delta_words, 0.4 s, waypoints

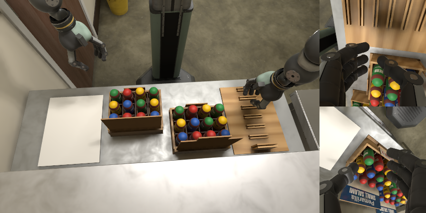R -231 535 402, 18 98 -8, 66 -6 75, 48, tips 0 -34 145, 23 31 147, 0 32 147, -23 32 146. L 347 598 295, -1 99 15, 6 16 -99, 15, tips 0 17 145, 23 -15 146, 0 -15 146, -23 -15 146. Base. Camera 769, 1 92 39, 100 -1 0

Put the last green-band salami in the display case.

done
